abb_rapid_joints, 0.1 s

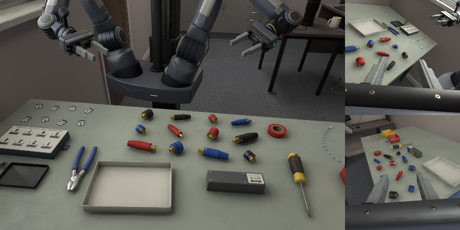R joints -6 14 -3 114 69 59 60, 431 -24 248, 19 95 -27, 98 -20 -1, 50. L joints 4 -10 -75 105 43 105 68, 223 417 255, 66 -69 -30, -62 -73 31, 56. Torso joints 440. Camera 1069 451 534, -78 -26 -58, -32 95 1
T_ROB_R: MoveAbsJ [-5.6,13.7,-3.4,113.6,68.6,58.9,59.9], vmax, fine, tool0;
T_ROB_R: g_MoveTo 50.5;
T_ROB_L: MoveAbsJ [3.7,-9.8,-75.0,104.6,43.2,104.9,68.3], vmax, fine, tool0;
T_ROB_L: g_MoveTo 55.9;
Set_torso [440.1];

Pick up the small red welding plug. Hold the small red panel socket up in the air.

T_ROB_R: MoveAbsJ [-9.0,15.1,-1.9,115.5,70.2,50.9,60.1], vmax, fine, tool0;
T_ROB_R: g_MoveTo 49.9;
T_ROB_L: MoveAbsJ [5.0,4.0,-79.7,103.3,45.8,113.5,65.8], vmax, fine, tool0;
